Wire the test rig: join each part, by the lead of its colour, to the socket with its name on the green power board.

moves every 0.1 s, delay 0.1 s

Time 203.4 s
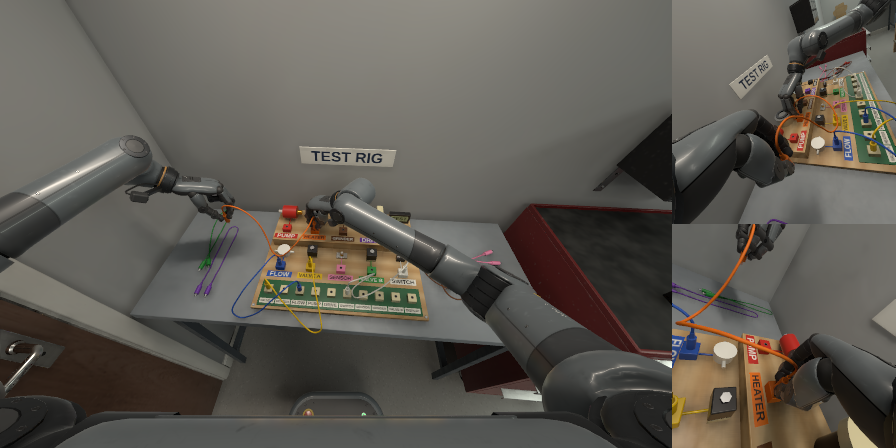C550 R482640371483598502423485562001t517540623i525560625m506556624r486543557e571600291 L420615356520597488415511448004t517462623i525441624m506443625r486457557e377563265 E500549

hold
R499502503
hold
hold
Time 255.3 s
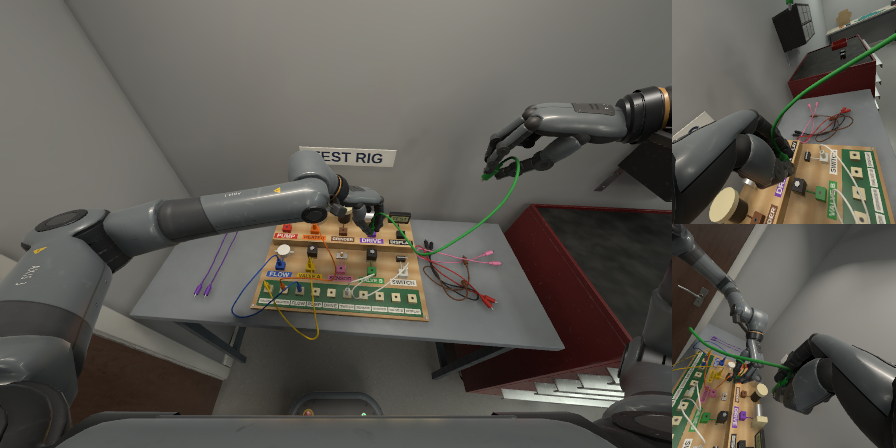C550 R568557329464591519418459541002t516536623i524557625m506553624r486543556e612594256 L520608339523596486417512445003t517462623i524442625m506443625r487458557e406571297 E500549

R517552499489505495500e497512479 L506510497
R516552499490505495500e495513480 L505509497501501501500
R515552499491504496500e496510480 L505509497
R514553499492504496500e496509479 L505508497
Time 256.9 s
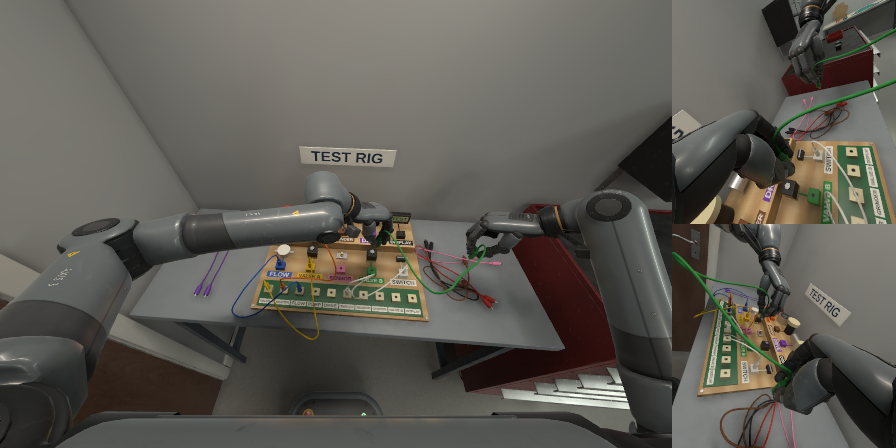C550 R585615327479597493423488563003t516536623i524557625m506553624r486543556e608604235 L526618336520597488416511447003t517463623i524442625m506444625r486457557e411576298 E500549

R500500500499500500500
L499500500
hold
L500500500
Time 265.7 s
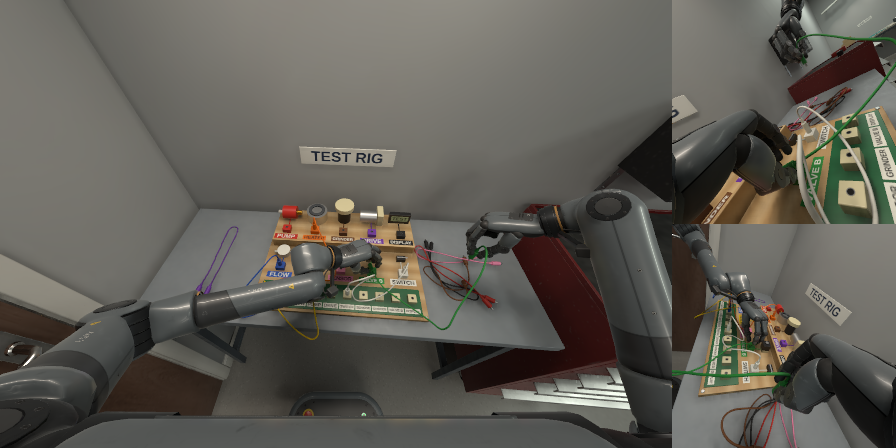C550 R585615326479597492423489563003t516535624i524556625m506554624r486543556e608604235 L524649336544589512423544454019t517472623i525436625m506436624r487460566e408603276 E500549

Rt504515495i499488495m500497499
L501499500497500502500
L502498501494500507500
L503498502491500511500
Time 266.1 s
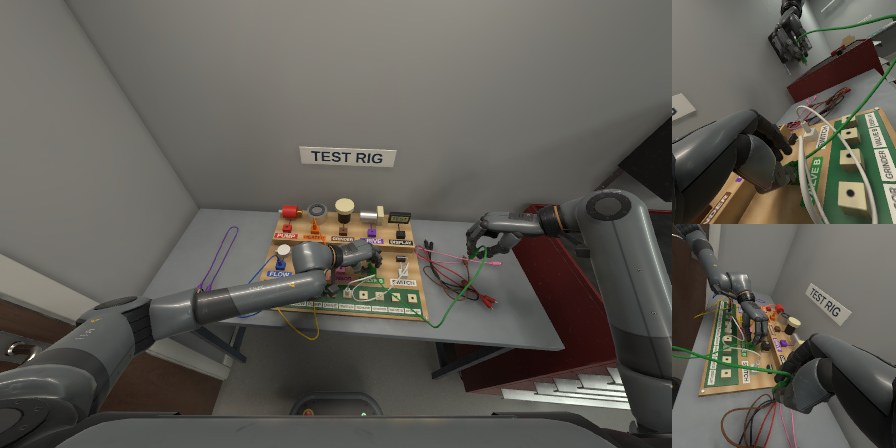C550 R585615327479597492423489563003t516535624i524556625m506554625r486543556e608604235 L525649336542590509422541452017t517470624i525437624m506437624r487460566e408603277 E500549

L504498502488500513500
L505497502488500513500
L504497502489500512500
L503498502492500509500
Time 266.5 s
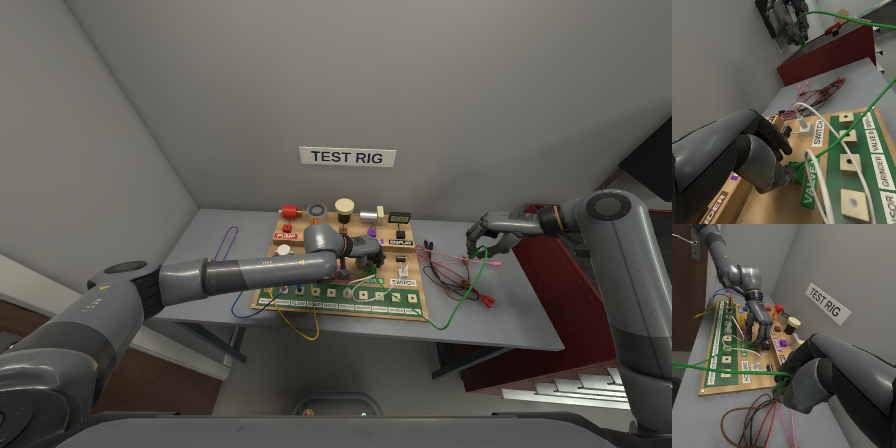C550 R585615326479597492423489563003t516535624i524556625m506554625r486543556e608604235 L526648336525597493417518447017t517470624i525437624m506437624r487460566e412593289 E500549

hold
hold
hold
hold
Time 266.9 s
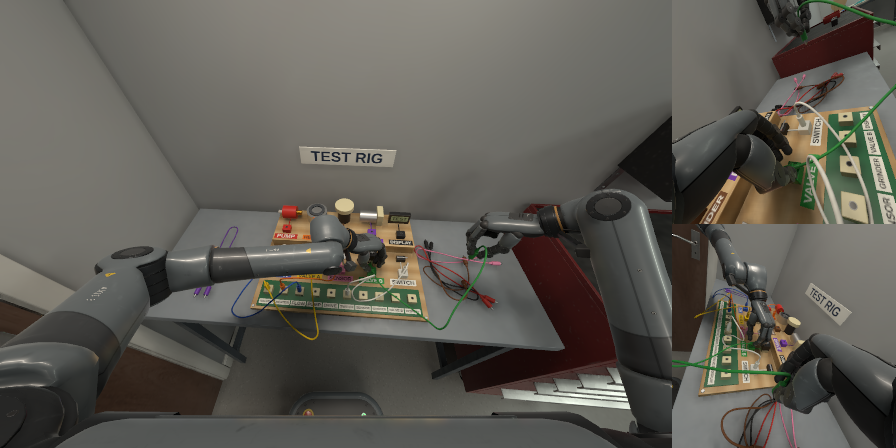C550 R585615326479597492423489563003t516535624i524556625m506554625r486543556e608604235 L526648336519597488416510447017t517470624i525437624m506437624r487460567e415589294 E500549

hold
hold
hold
L499497499t500504500i500496500m500496500
L499493499t500505500i500495500m500495500
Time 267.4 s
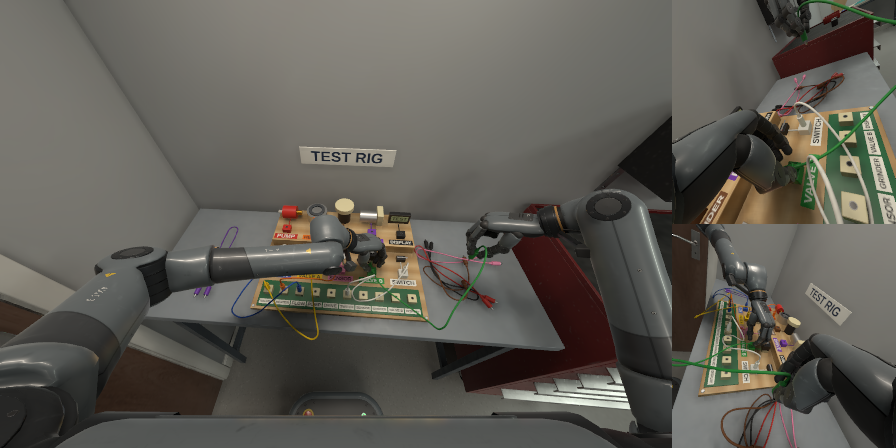C550 R585615326479597492423489563003t516535624i524556625m506554625r486543556e608604235 L526648336519597488416510447017t517470624i525437624m506437624r487460567e415589294 E500549

L500488500
L500483501
L500477501
L500472500
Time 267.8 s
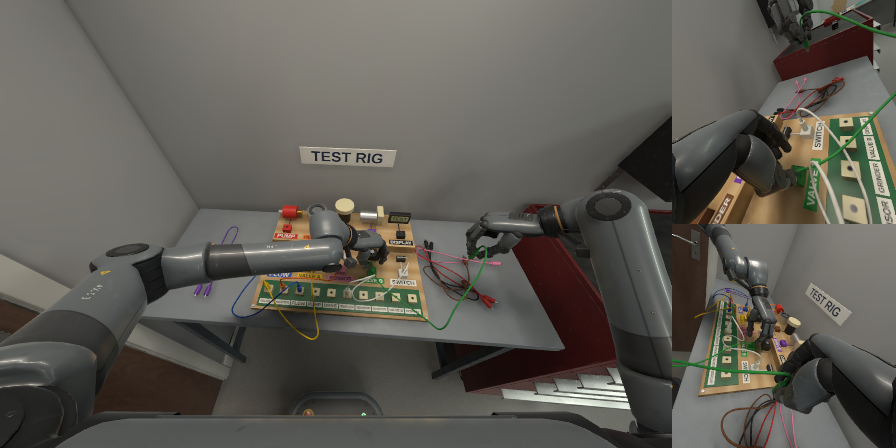C550 R585615326479597492423489563003t516535624i524556625m506554625r486543556e608604235 L526644336519597488416510447026t517474624i525432624m506432624r487460566e414587294 E500549

L500472499
L499475500e496484506
L500481500e497486505
R500500500 L500487500e499492503
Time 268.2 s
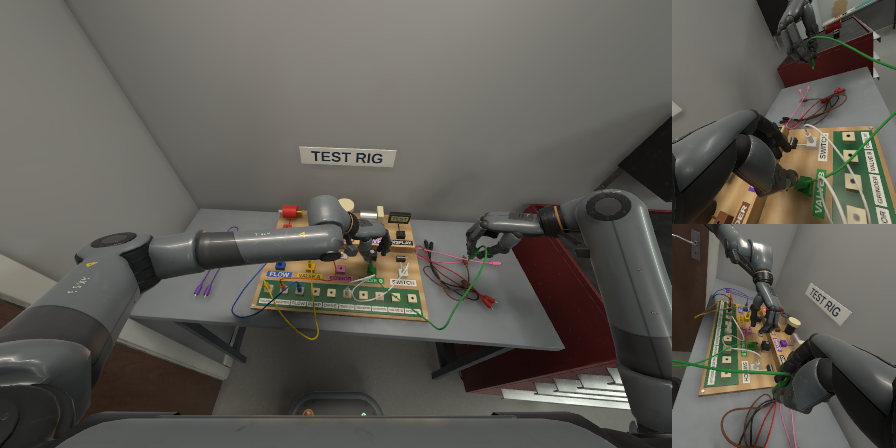C550 R585615326479597492423489563003t516535624i524556625m506554625r486543556e608604235 L526632336519597489416510447027t517475624i525432624m506432624r487460566e412581296 E500549

L500494500e500497501
Le499499500
hold
hold
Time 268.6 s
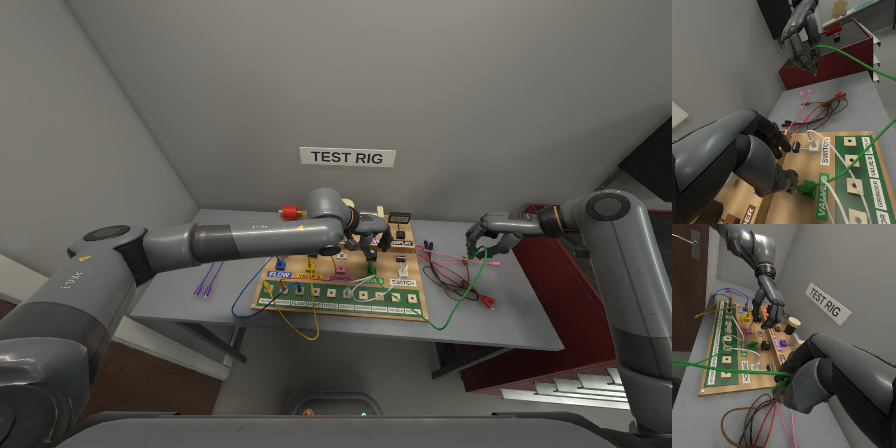C550 R585616326479597492423489563003t516535624i524556625m506554625r486543556e608604235 L526628336519597488416510447027t517475624i525432624m506432624r487460567e412579297 E500549

R500497501 L498498500499500500500t500503500i500497500m500497500
R500493501501500500500 L495497499499499501500t500505500i500495500m500495500
R499489502502500500500 L492496499498498501500
R499486503502499501500 L490494499498498501500
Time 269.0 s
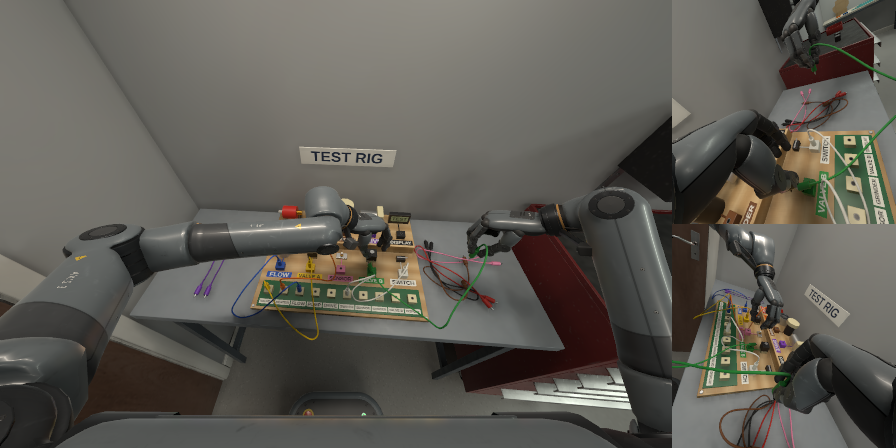C550 R585614327479597493423488563003t516535624i524556625m506554625r486543556e608604235 L525627336519597488416509446033t517478624i526428625m506428624r487460566e411578297 E500549

R499483503503499501500 L487492500498498501500i500499500
R498480504504499501500 L485492500497498501500
R497476505504499501500 L483491499496498501500
R497472505505499501500 L482489500496497501500
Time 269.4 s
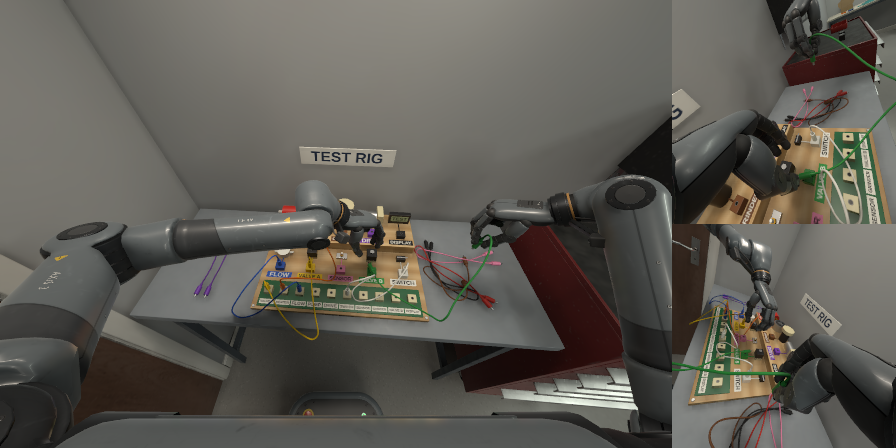C550 R584606329477597497423484561003t516535624i524556625m506554625r486543556e609603238 L519624336518597484418506443036t517479624i526427625m506427624r487460567e407576296 E500549

R496469505506499501500 L479488500496497502500
R495466506507499502500 L477488500496497502500
R494462507507499503500 L476487501495497502500
R493459508508499503500 L474486501495497502500
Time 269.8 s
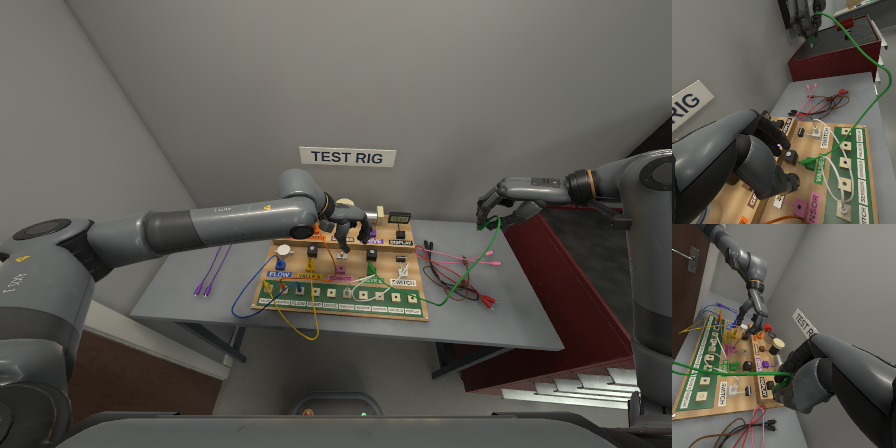C550 R582592332475597506422476558003t516535624i524556625m506554625r486543556e610601243 L509619336517596479421500439036t517479624i526427625m506427624r487460567e401571293 E500549

R490455508510498503500 L473484501495497501500
R488453508510498503500 L473485501495498502500
R487451508511498503500 L473484502495498502500
R485450508511498504500 L475483503496498501500
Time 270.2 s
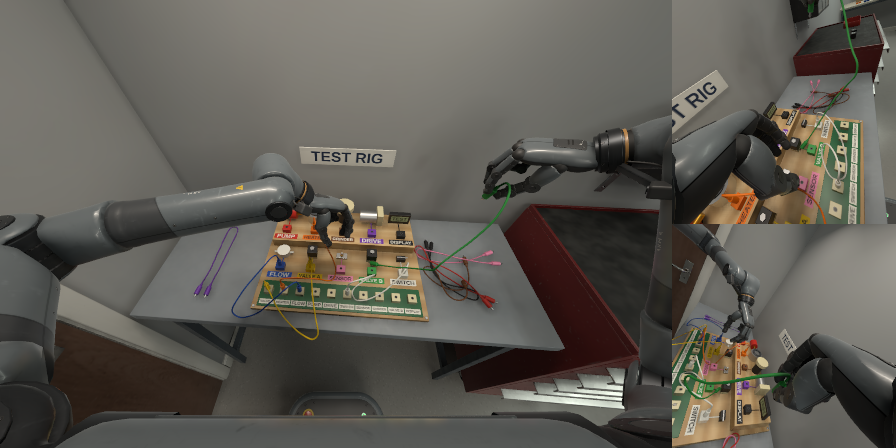C550 R578571336471594519422465552003t516535624i524556625m506554625r486543556e612597251 L498612336515595473423494436036t517479624i526427625m506427624r487460567e394565289 E500549

R483450508512498504500 L477484503496498501500
R481452507512498504500t504516494 L480485504497499501500
R479452506512498505500t505518493i499487494m500496498 L482485505497500500500
R477453506511499505500t505520492i499485493m500495497 L484486505
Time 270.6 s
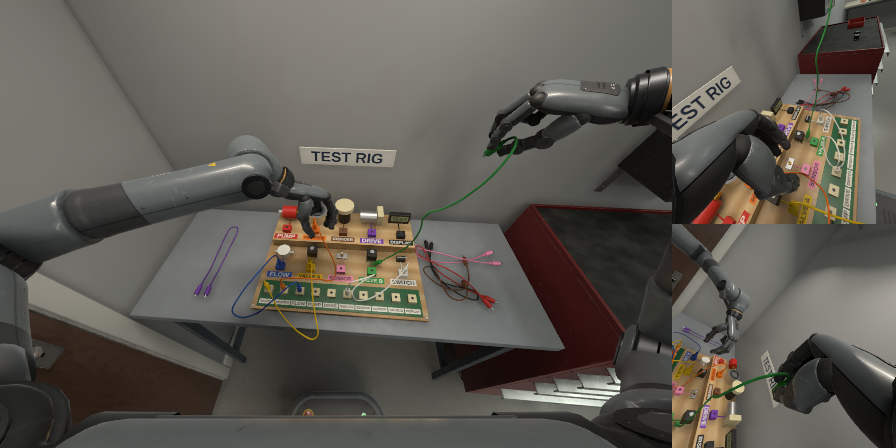C550 R570549339465587534423452542003t516535623i524556625m506554625r486543556e612591261 L488605337515594469425490435036t517479624i526427625m506427624r487460567e389559285 E500549

R475455506511499504500t505521492m500494497 L488487506
R473455506512498504500t504521492 L490486507
R471456505512498505500m500495498 L493486507499501500500
R469456505511499505500 L495486507
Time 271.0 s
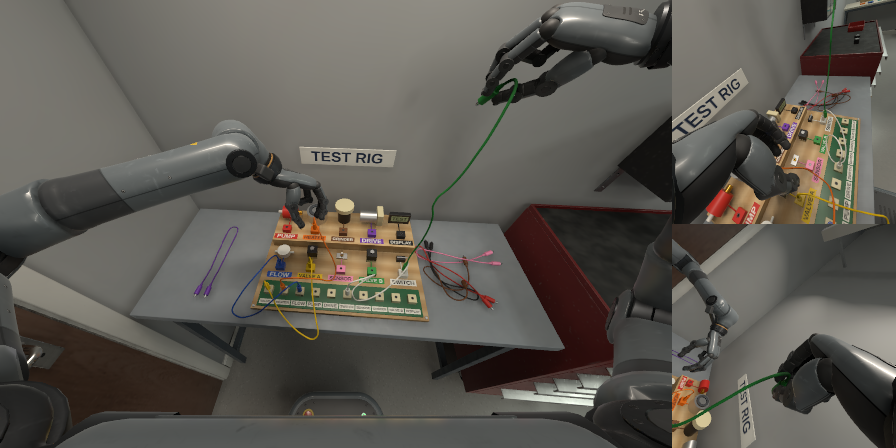C550 R558529342459578547425441531002t517536623i524557624m506553624r486543556e611584271 L483599340515593467425490435036t517479624i526427625m506427624r487460567e387556283 E500549

R468458504510499504500 L498487508500501499500
R467459504510499504500 L499487508501502499500e503495504
R466459503510499505500 L501486508502502499500e504494505
R465460503510500505500 L503486509e506496507
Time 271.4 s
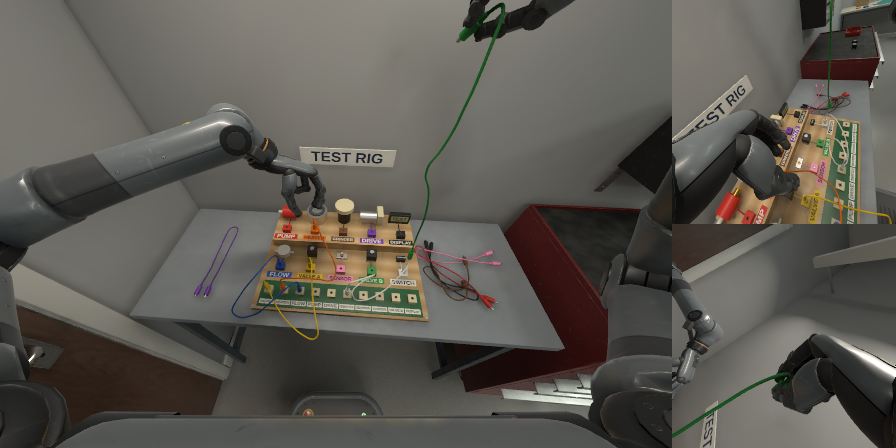C550 R544510344453567557428433520002t517536623i524557624m506553624r486543556e608575281 L482593343516593467423491437036t517479624i526427625m506427624r487460567e388554284 E500549

R465461502510500504500 L505487510501501498500e506499507
R466463502509500504500t502520492e484479522 L505488509501502498500e506498506
R467466502508500504500 L505489509502502498500
R468469502507500503500 L505489508
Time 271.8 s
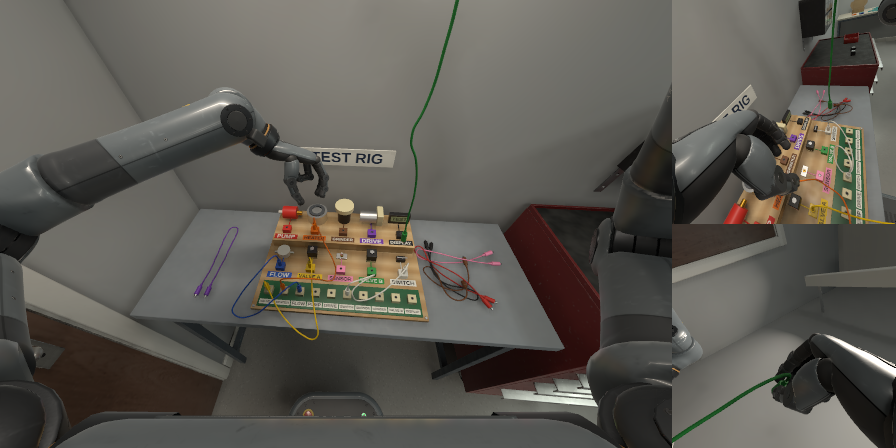C550 R528493346450556566433427511002t517536623i524556624m506553624r486543556e603565290 L484588347517593468421494439036t517479624i526427625m506427624r487460567e391553287 E500549

R472471501506500503500 L505490508501501499500
R475474500505500503500 L506491507501501499500
R478477501505500503500 L506492506501501499500
R479479501505500502500 L505493505501501499500
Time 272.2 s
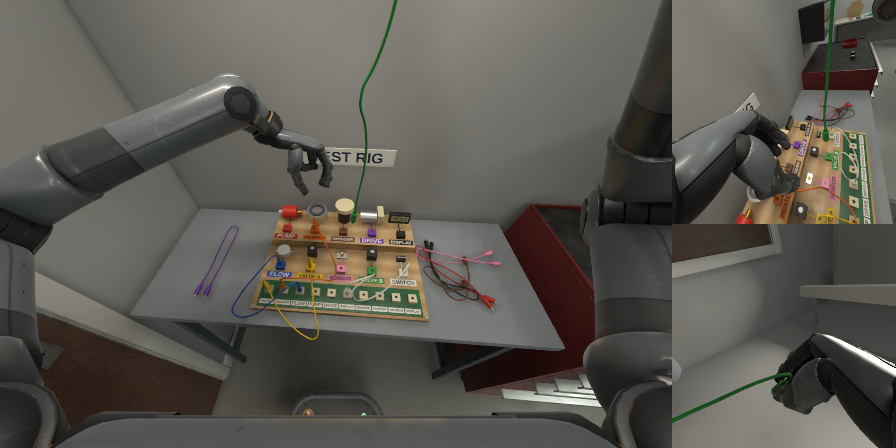C550 R516480346448549570435424505002t517536623i524556624m506553624r486543556e596556297 L486583351518594470420496440036t517479624i526427625m506427624r487460567e394552290 E500549

R482483501504501502500 L504494504501501498500
R484485500503501502500 L503495504
R486487499502500501500t502517494i499486494m500497498 L503496504501500499500
R490489499502500501500t502513495i499488495m500499499 L503496503
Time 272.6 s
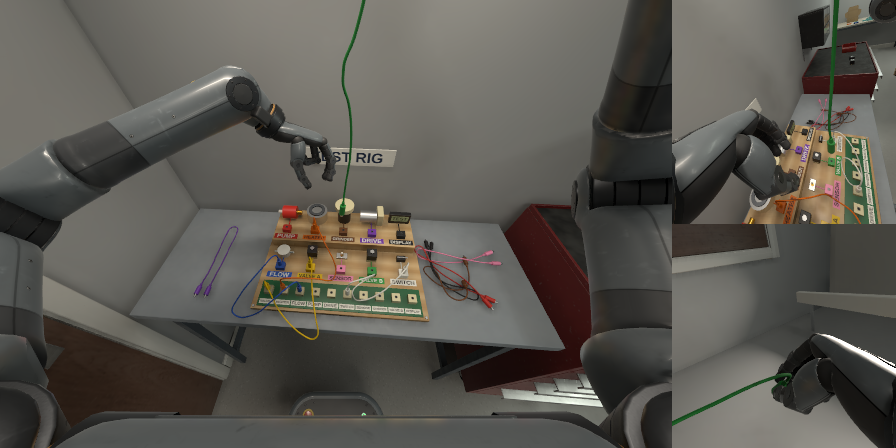C550 R508473347447544573437422501002t517536623i524556624m506553624r486543556e591550301 L488581353520593470419498441036t517479624i526427625m506427624r487460567e395552292 E500549

R493492500 L503497502
R495495500501500501500 L502498501
R497497500
hold
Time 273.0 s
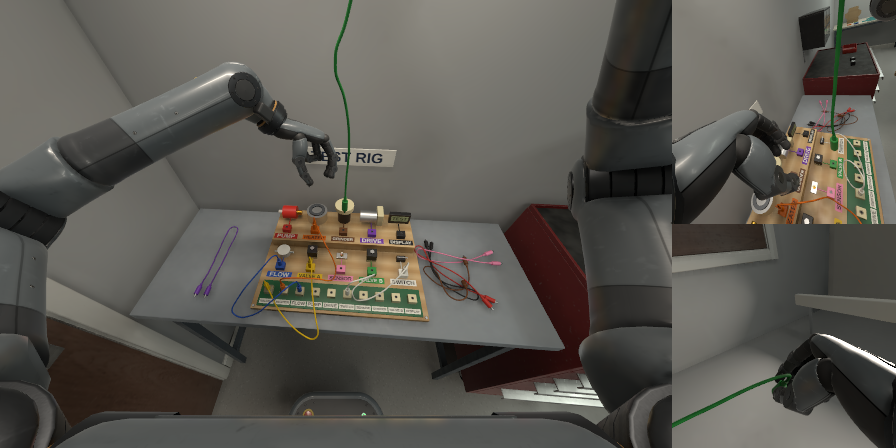C550 R505470347447542573438422500003t516535623i524556624m506553624r486543556e588547302 L489580354520594471419499441036t517479624i526427625m506427624r487460567e396552293 E500549

L500500500
hold
hold
hold
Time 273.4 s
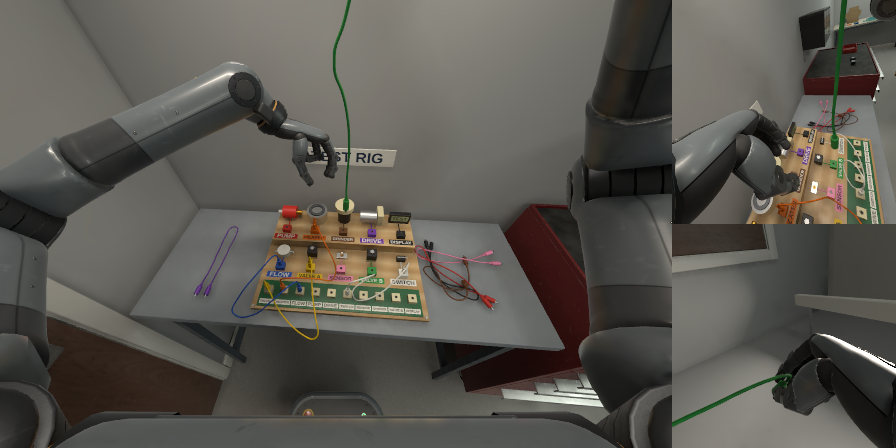C550 R505469347447542573438421500003t516535623i524556624m506553624r486543556e588547302 L489580354520594471419499441036t517479624i526427625m506427624r487460567e397552293 E500549

hold
hold
L509504489501501499500
L518508478
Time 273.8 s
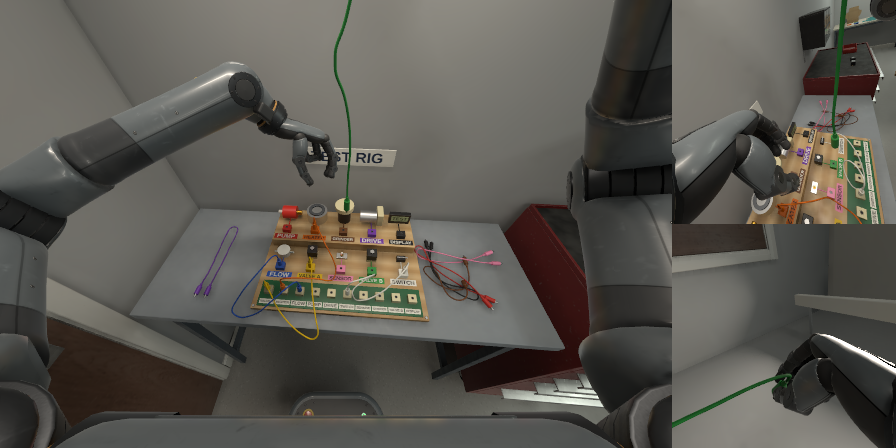C550 R505470347447542573438421500003t516535623i524556624m506553624r486543556e588547302 L489580353520594471419499441036t517479624i526427625m506427624r487460566e397552293 E500549

L522510473
L520508475
L513505485
L504502495
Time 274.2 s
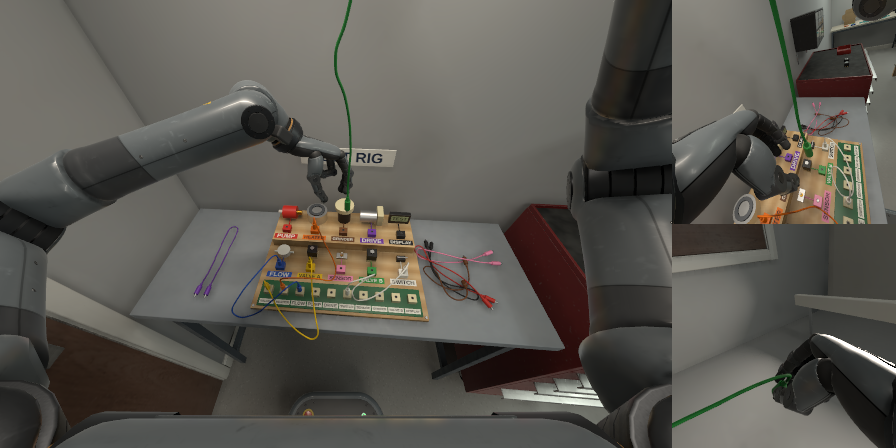C550 R505469347447542573438421500003t516535623i524556624m506553624r486543556e588547303 L498584343520594472419500442036t517479624i526427625m506427624r487460567e396554292 E500549

hold
hold
hold
hold
